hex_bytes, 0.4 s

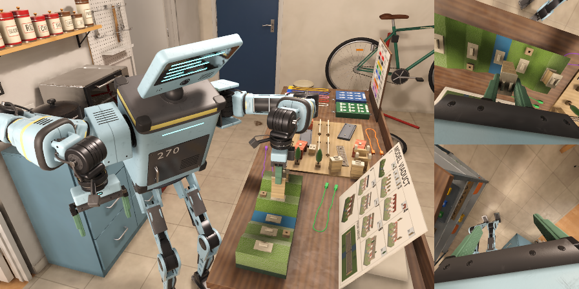R -325 573 642, 0 100 0, -84 0 -54, 110. L 178 613 873, 1 100 -1, 26 1 97, 29. Base. Camera 788, -2 48 88, 100 5 0

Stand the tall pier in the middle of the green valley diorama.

800800800800800800000901691A207FF80C8B8FF0800800800
